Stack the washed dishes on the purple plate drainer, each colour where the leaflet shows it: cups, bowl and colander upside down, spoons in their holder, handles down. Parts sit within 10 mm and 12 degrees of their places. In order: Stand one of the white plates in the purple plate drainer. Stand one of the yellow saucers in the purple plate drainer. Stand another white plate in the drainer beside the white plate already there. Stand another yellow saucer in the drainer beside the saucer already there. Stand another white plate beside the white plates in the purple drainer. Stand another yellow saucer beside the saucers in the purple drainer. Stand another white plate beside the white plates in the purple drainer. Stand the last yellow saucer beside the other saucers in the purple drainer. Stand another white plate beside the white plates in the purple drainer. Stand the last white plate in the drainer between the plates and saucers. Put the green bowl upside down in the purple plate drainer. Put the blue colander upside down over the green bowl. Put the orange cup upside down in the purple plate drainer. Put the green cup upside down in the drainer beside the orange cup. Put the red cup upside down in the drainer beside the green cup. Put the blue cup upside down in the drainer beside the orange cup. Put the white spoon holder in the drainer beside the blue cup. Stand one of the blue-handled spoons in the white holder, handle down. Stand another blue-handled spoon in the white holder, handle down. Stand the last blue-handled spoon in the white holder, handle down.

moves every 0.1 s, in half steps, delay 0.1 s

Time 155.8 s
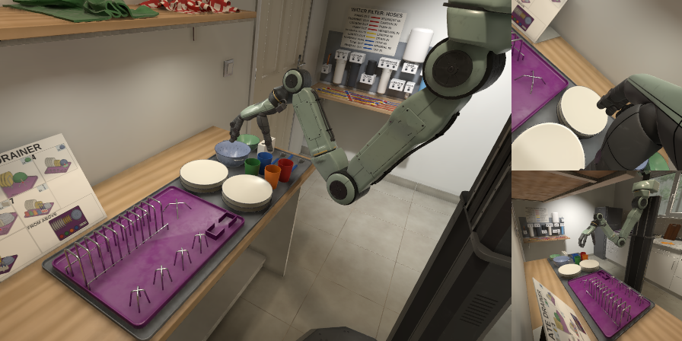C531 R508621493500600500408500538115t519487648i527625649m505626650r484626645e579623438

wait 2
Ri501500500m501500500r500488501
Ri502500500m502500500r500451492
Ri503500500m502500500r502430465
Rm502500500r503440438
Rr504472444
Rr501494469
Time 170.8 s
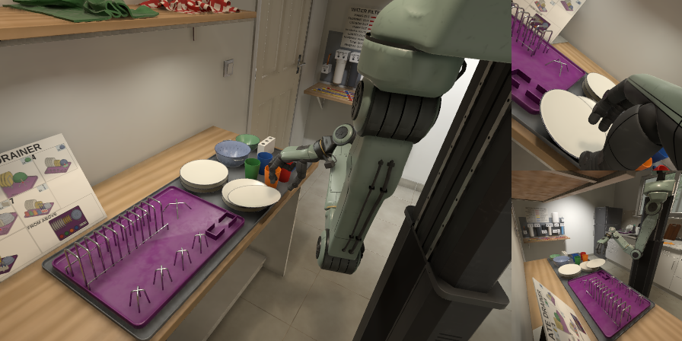C531 R539646471477597506411477538042t519526648i531587650m508587650r486548580e566643389

R513498488
hold
hold
hold
R500500500500500500500
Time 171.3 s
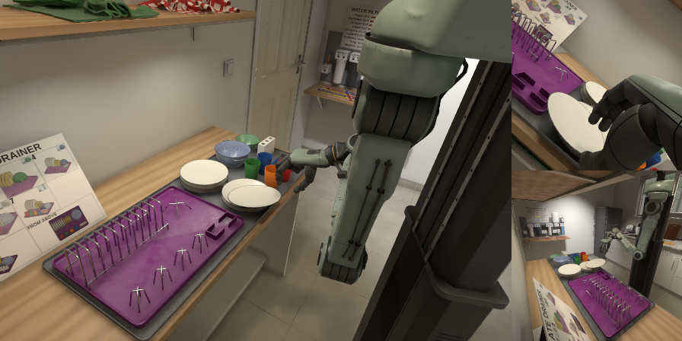C531 R542645468471595511411469534042t519526648i531587650m508587650r486548580e566643385

Ri500499500m500498500
R500508498500500508500t500504500i500495500m500495500
R500516498500498520500t500507500m500495500
R498528498501498535500t500505500i500495500m500494500
R496540497502500549500t500503500i500495500m500494500
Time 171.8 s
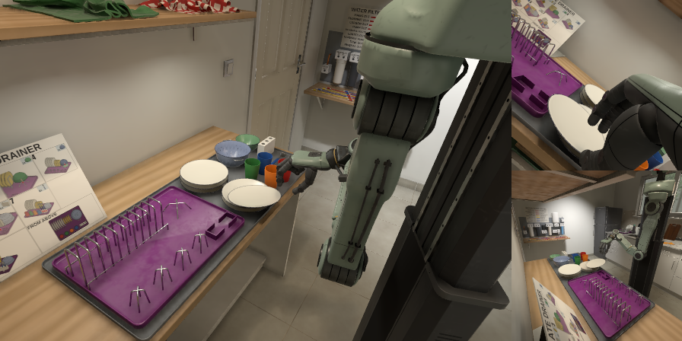C531 R542647468464593511414463533035t520529648i531583650m508583650r486548580e566643383

R495546497503502556500t500503500i500495500m500496500
R494546499504504552500i500497500
R488540500501504537500t500500501
R483532503500502520500t500502499i500498499m500498499r500500499
R479526502500500508500t499500500i499500500m500499500r500500499
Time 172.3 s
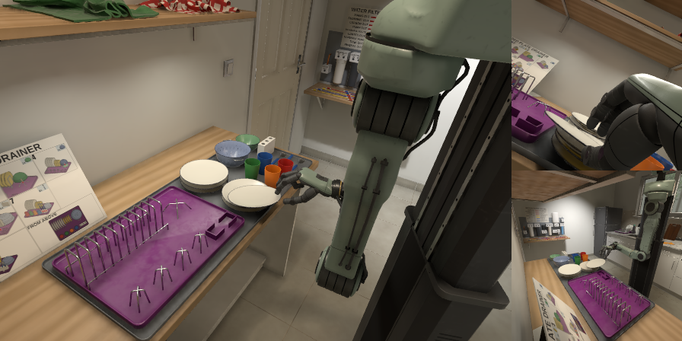C531 R539657468427567514440427533025t520533649i531577650m508578650r486548580e563644377

R479520502t500502500i500501500r501500500
R485514503i500501500m500501500r500500501
R491508502
R496504501
hold
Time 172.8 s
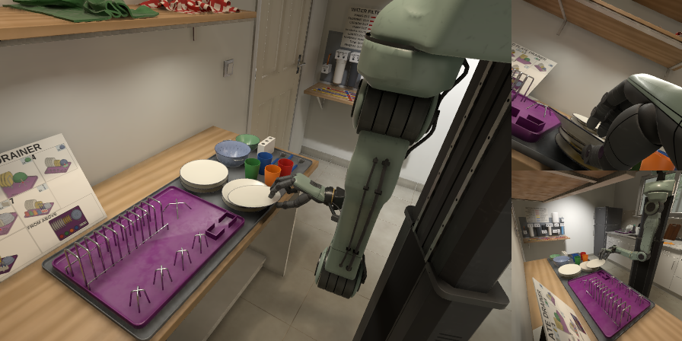C531 R534662468425564514442425533023t520535649i531577650m508577650r487548580e563644376

hold
Rt500501500m500499500
Rt500505500i500497500m500496500
hold
Rt500505500i500497500m500495500
Rt500504500i500496500m500495500
Rt500504500m500495500
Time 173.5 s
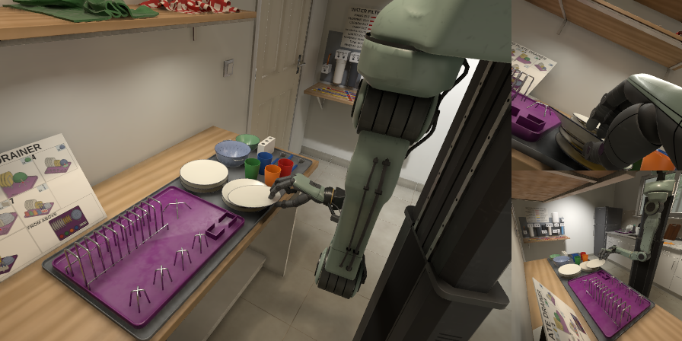C531 R534662468425564514442425533015t520540649i531574649m508573650r486548580e563644376

Rt500504500i500496500m500495500
Rt500504500i500496500m500495500
Rt500504500i500496500m500495500
Rt500505500i500496500m500495500
Rt499500500i500496500m500500499
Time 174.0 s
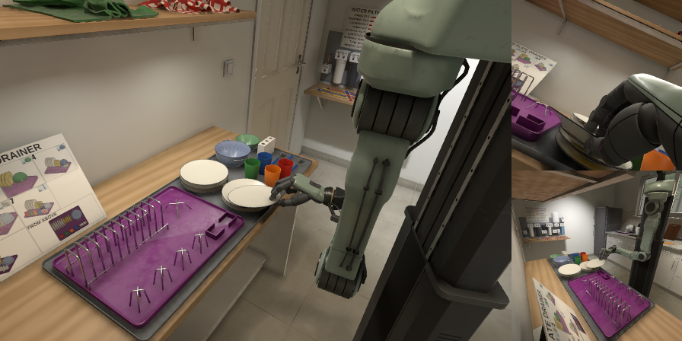C531 R534662468425564514442425533003t520545649i531568650m508566650r486548580e563644376

Ri500496500m500500499
Ri500496500
Rt501512497i499497499m499495499r500500498
Rt502523492i498493497m499490496r500500496
Rt504532486i497489494m499486493
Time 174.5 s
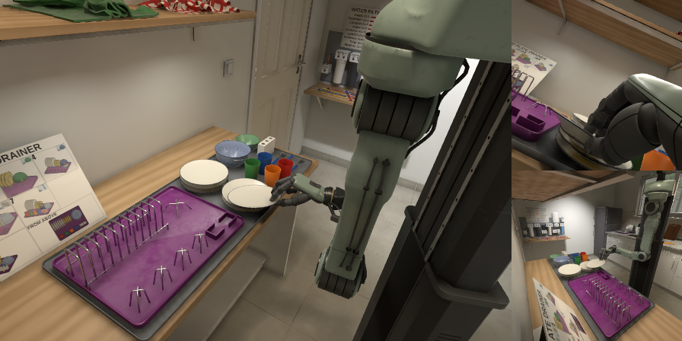C531 R534662468425564514442425533000t519545649i531564650m508565650r486548580e563644376

R500498500t504529487i497487494r500500496
R500488500504500503500m498485492r500500497
R500476498507498507500r500500497
R500458498512494513500t503528488r500501497
R502438500515492517500
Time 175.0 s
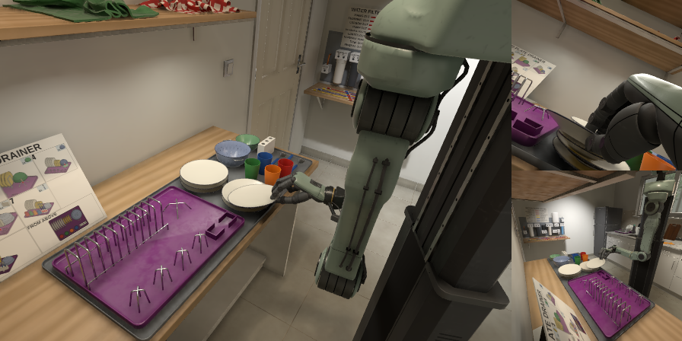C531 R534659468423562516444423531000t520549648i530564649m509564650r486549574e563644376

R504428501518492522500r500501497
R502424498520490522500
R489428492509484516500i497486494r500501497
R473434484496480509500
R447446471476474495500
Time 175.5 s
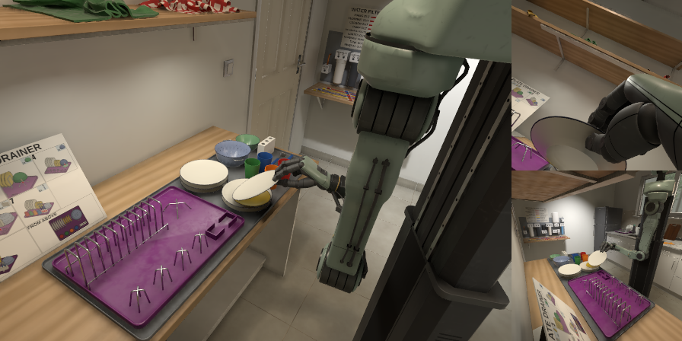C531 R533640468412546515456411514000t520550648i530566650m509565650r486550570e565644380

R427458459457470481500t502526489m498484491r500501498
R420464451449474471500
R419468449448478465500
R419470447450484463500
R421472449455490462500
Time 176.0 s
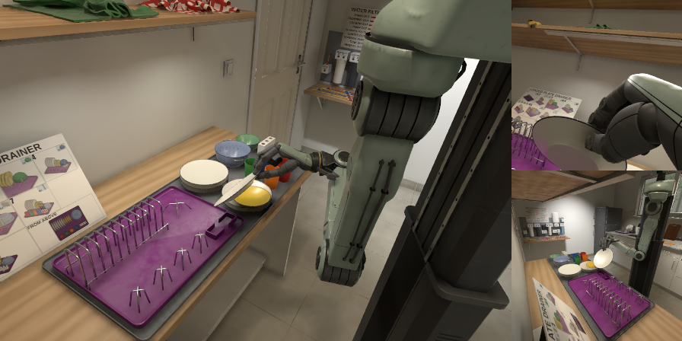C531 R514628455424560474435432532000t521550648i530566650m512564650r486551567e564643384

R422472450457496461500
R422474450461504461500
R420474451465508462500
R420474451468514465500
R424476452472520468500
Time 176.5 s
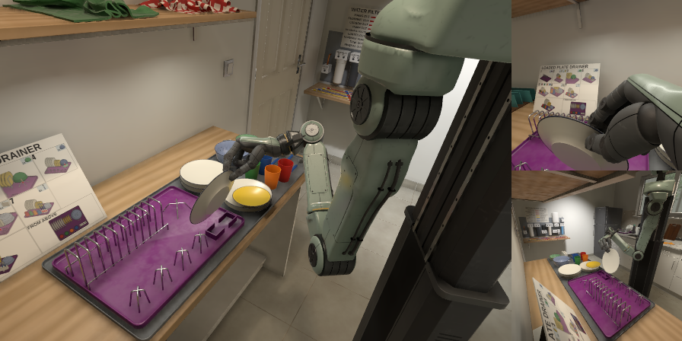C531 R492622439450568446416478549000t521549648i530566650m511564650r486551567e560643390

R426478454475522471500
R425480456478526475500
R429480457482530480500
R431482457482530480500
R431482457483532484500t503526488m495484491
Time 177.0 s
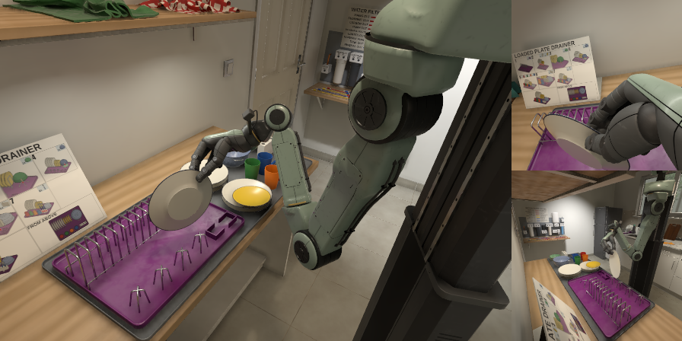C531 R472616426456567440428513568000t520549648i530566650m511563649r486551567e552641394

R433482458486536491500
R437484459485536493500
R441484457487536495500
R443484458488538500500
R445486458489540502500
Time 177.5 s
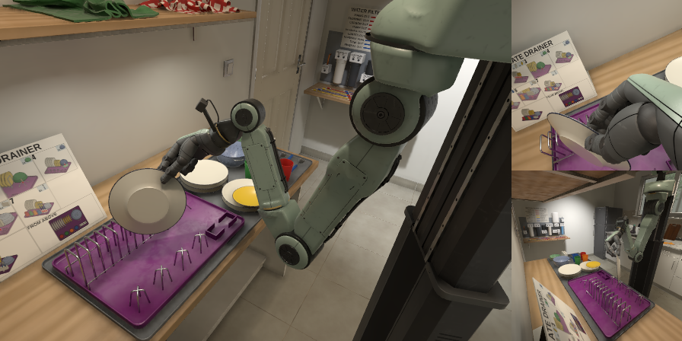C531 R453611415444564447456532584000t521549648i530565650m511563649r486551567e540640392

R447488459491540504500
R453490460494540507500
R459490461498540510500
R461492461500540510500
R461498461506540509500t502527489i498487495
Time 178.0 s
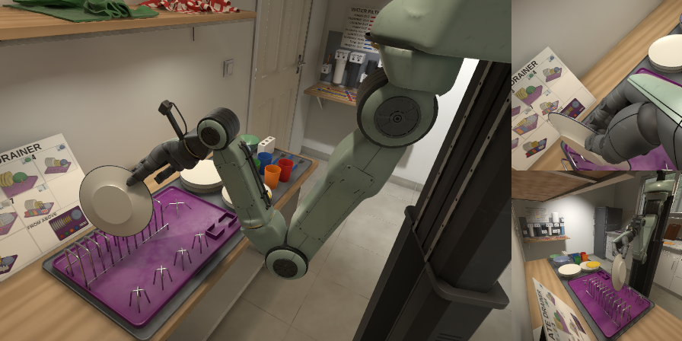C531 R438608404425558469489536593000t521549648i530565650m511563649r486551567e533639383

R465502462512538511500
R467504463514536511500
R469506461520534510500
R471506460527532509500
R475506460529532510500
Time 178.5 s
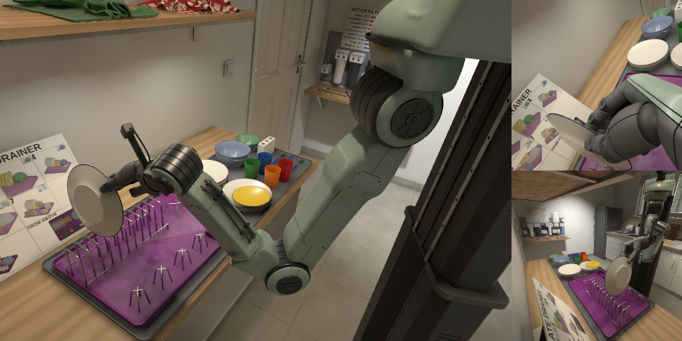C531 R427608395414552505521525594000t521548649i531565650m511563649r486551567e530638371

R480504465527524508500
R487500473523516507500
R495500487513508505500
hold
hold
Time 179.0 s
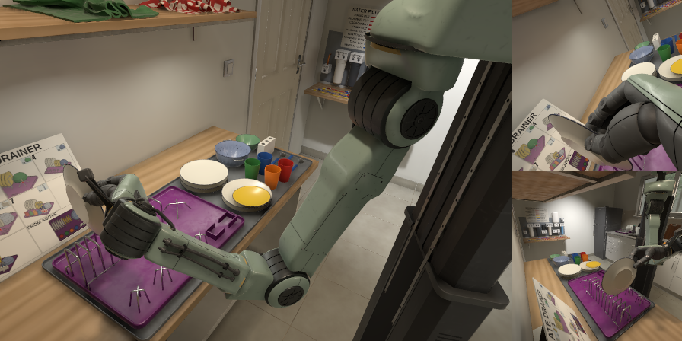C531 R422609388415542533539506592000t521548649i531565650m511562649r486551567e527636363

hold
hold
R497502495500496502500
R492504488500492502500
R486508481500488502500
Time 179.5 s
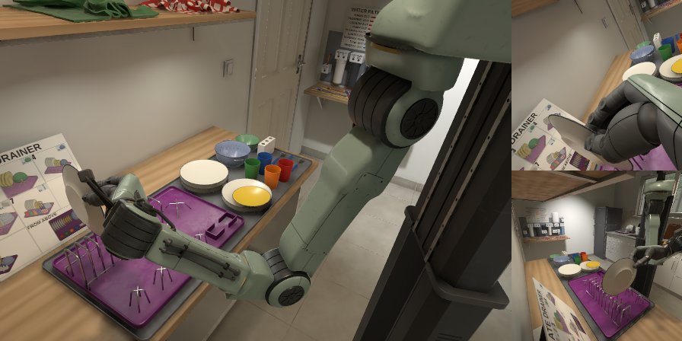C531 R422609388415542532538507592000t521548649i531565650m511562649r486551567e528637363

R478512475500486502500
R478516475500486502500
R484518478500486502500
R492516488t503527488i497489495m496484491
R499516496
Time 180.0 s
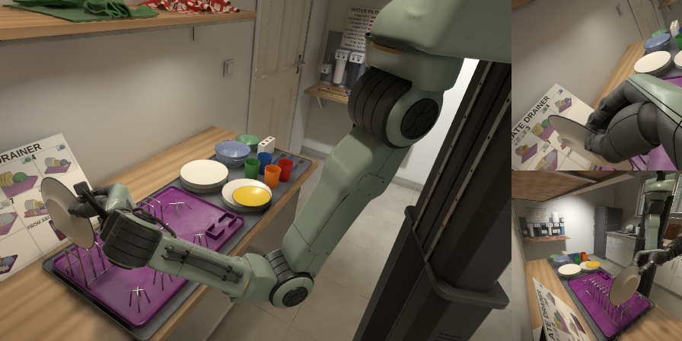C531 R417613381411541521526508596000t521548649i531565650m511562649r486551567e530637364

R502520500m497485492
R502524502i498487494m502491495
R501530504
R503534505t501528488i497487495m497488493
R505538505
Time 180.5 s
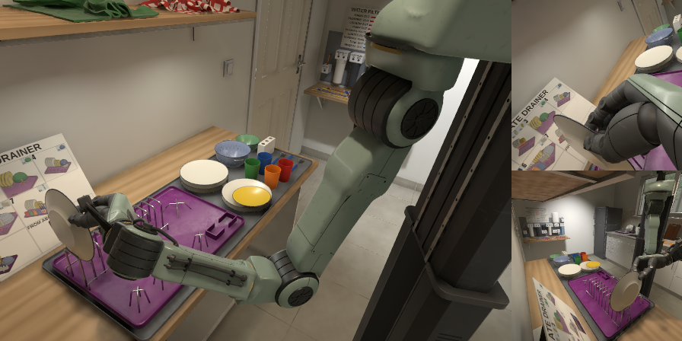C531 R416620381411541520525508596000t522548649i532565649m508561648r486551567e533639365

R505542507i497488495m501490494
R505544507t501527488i497487494m504493496
R504548503500498500500
R502544500m500489495
R502536500
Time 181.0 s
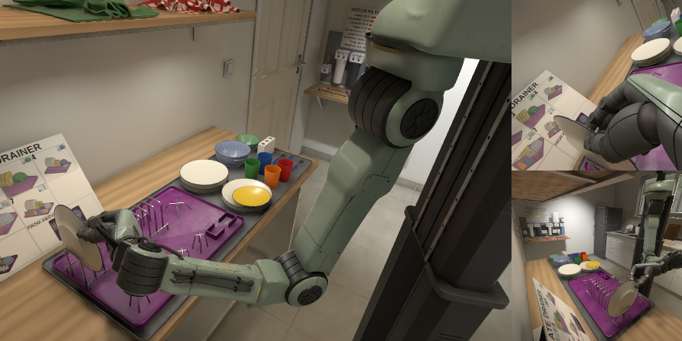C531 R417632383411541520525508597000t522549649i531566650m508562648r486551567e539640367

R502522500t499526489m499488494
R502512500
R500506500
R500504500i497487495m497487492
hold
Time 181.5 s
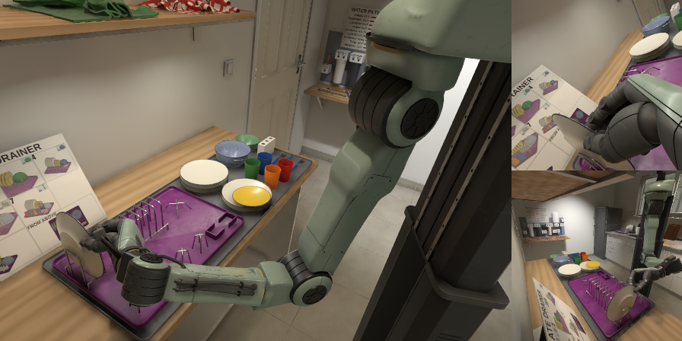C531 R418638383411540519524508597000t523548649i531565649m510562649r486551567e541641368

hold
R500500500500500500500
Rt497527488i497488495
hold
hold
R500500500
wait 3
Rt498526489i498489496
Rt498513496i499495498m498494497
R500502502t500499500i499500500m501500500
R498504502i500501500m500501500
Ri500501500
Rt500500499i500501500m500501500
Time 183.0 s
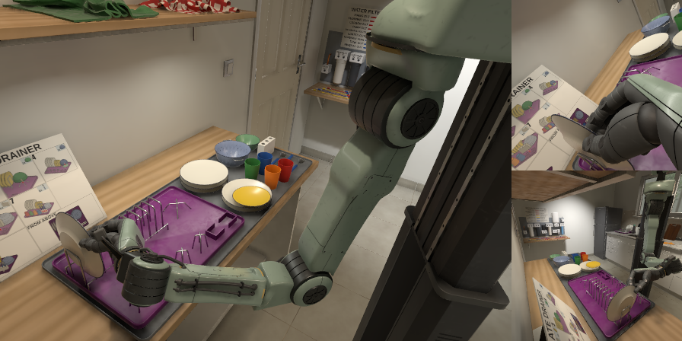C531 R418638383410540519524508597000t523545649i531566650m511562649r486551567e541641368

R500500500i500502500m500502500
Rt499496500i500506500m501507500r500499501
Rt497493500i500507500m499511500r500498506
Rt497494500m499508501
Rt498498500i500502500m498504501r500499506
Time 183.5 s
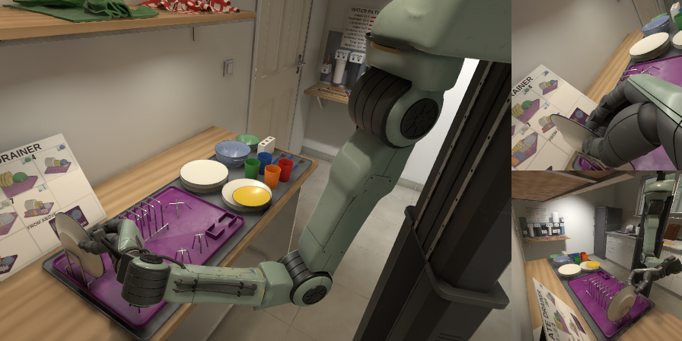C531 R418638383411540519524508597010t522542649i531571650m511569649r486550569e541641368

Rt499500500i500499500m498500501r500499507
Rr500499506
hold
R502498500r500500502
R506494499
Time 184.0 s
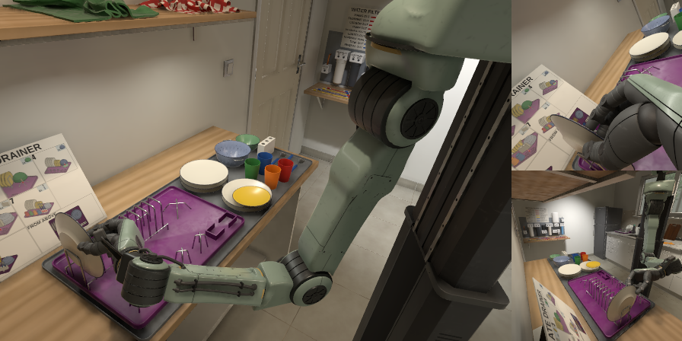C531 R418638383411540519524508597014t520539649i531572650m508573650r486548579e541641368

R513488495
R525478489
R534468482
R547468491500498492500
R557476510498496479500
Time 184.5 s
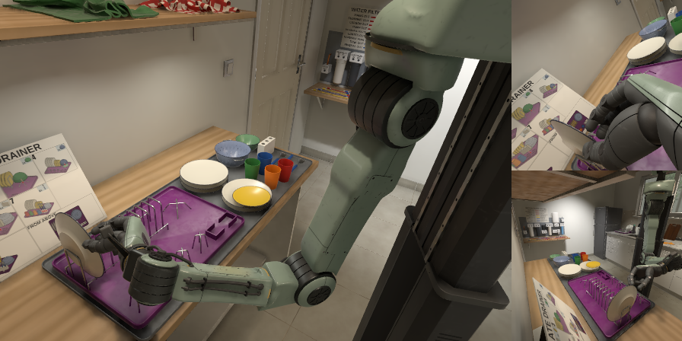C531 R423633380411540519524508597014t520539649i531572650m508573650r486548580e543642368

R567492540497490467500
R574510566495484454500
R576520577494478450500
R573522574493474452500
R570520569495474454500
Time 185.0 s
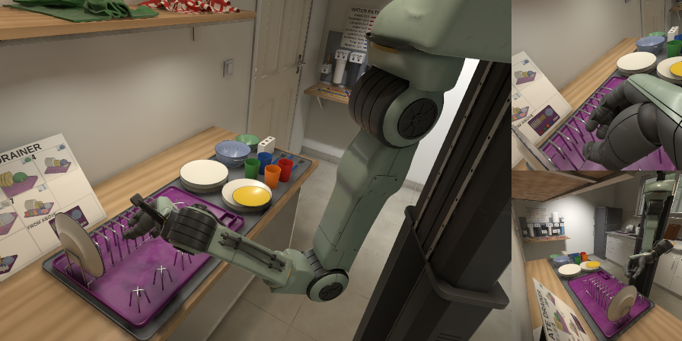C531 R443634392428569506514505599014t520539649i531572650m508573650r486548580e553643374

R567518565498474461500
R563518562497474467500
R561516559496474469500
R559514559497474473500
R558514557499472475500
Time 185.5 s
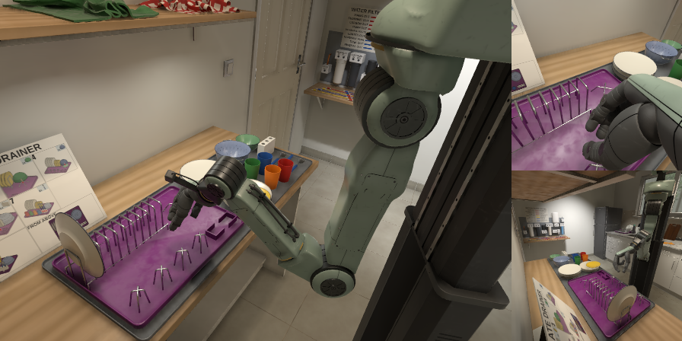C531 R463640409458590486489510599014t520539649i531572650m508573650r486548580e559644377

R558514555498472477500
R558514555500472482500
R558512555499472485500
R557512552501472486500
R557510552502472490500
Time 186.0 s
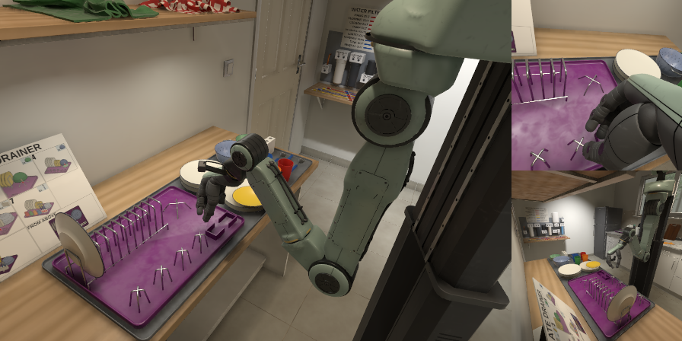C531 R480644424481595475465517592014t520539649i531572650m508573650r486548580e560644378

R559510553503472495500
R559512553505470495500
R559512553509470498500
R559510553512472502500
R559510553511472504500
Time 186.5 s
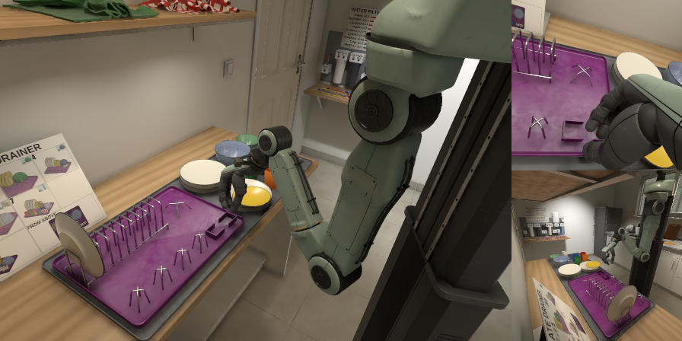C531 R497647439493597475440516579014t520539649i531572650m508573650r486548580e561644378

R560510555513472505500
R560510557517474506500
R562510555521474508500
R566510556522474511500
R568510559526476511500
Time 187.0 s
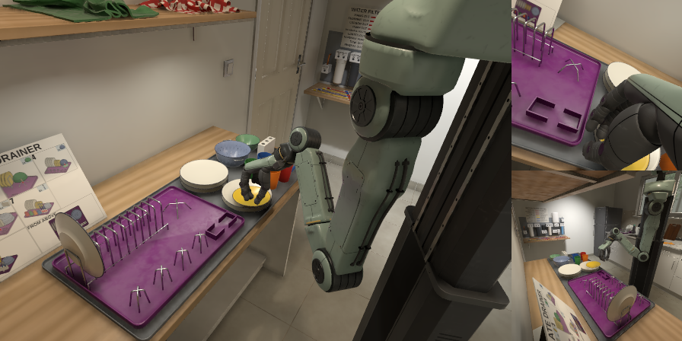C531 R514650454492599488421501561014t520539649i531572650m508573650r486548580e562644379

R568508557528478512500
R554506546525484509500
R536502532519490506500
R520500514
R505500503502500500500
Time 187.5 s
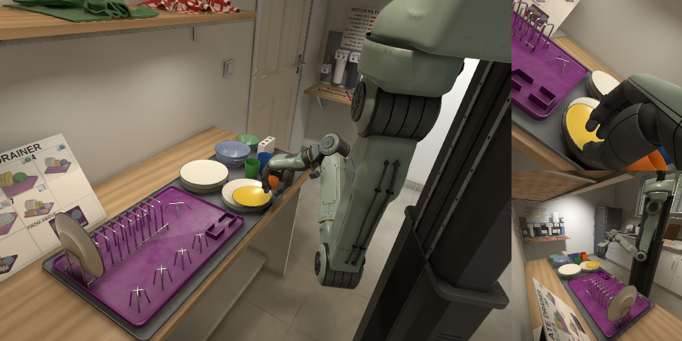C531 R530652469481598508412480543014t520539649i531572650m508573650r486548580e563644381

hold
hold
R498508500505500507500t500499500i500502500m500502500
R498518498509500518500t500496500i500505500m500505500
R497528493514500533500
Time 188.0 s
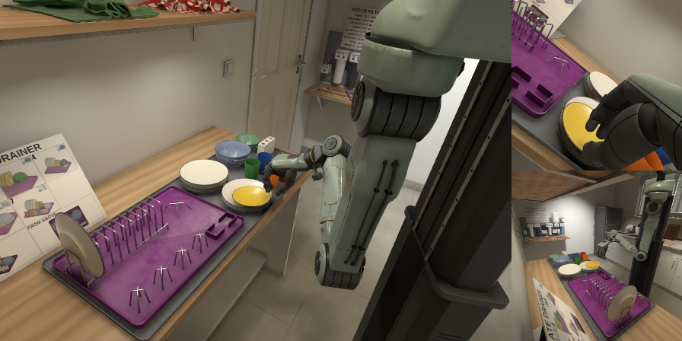C531 R531653469479597510413477543015t520539649i531572650m508573650r486548580e563644379

R495538493519502547500
R495542495520504551500
R494542499519508547500
R491538504514508531500
R486534507507504518500
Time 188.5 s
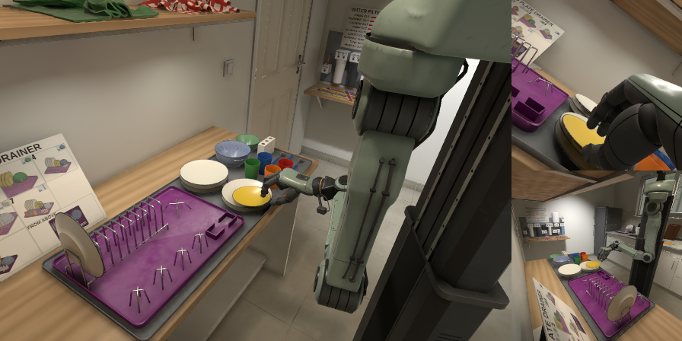C531 R528661469443578526431437537023t520535649i531577650m508578650r486548580e560643365

R484526507502502509500
R484520507
R487516503
R491510502
hold
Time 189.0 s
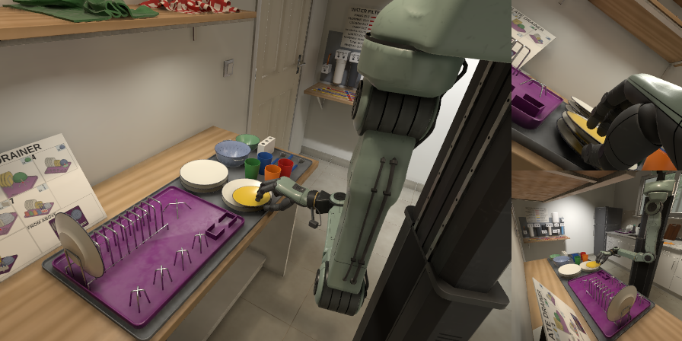C531 R523668471437572530438431537023t520535649i531577650m508578650r486548580e560643364

hold
hold
R500500500t500505500i500498500m500496500
Rt500507500i500496500m500495500
Rm500495500
Rt500500499i500496501m500495500
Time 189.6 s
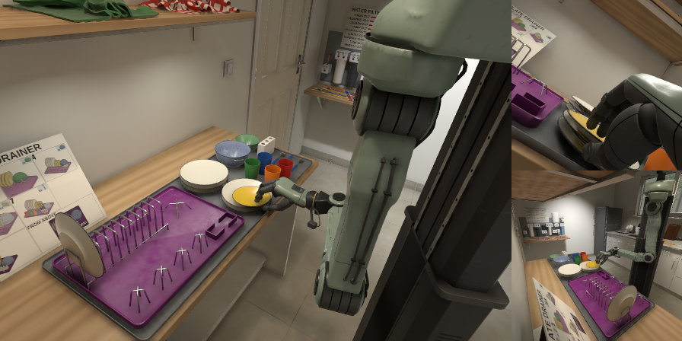C531 R523669471437572530438431537018t520538649i531575650m508575650r486548580e560643364

Ri500496500m500495500
Ri500495500m500495500
Ri500494500m500495500
Rt500499501i500499500m500495500
Rt500499500i500498499m500497499
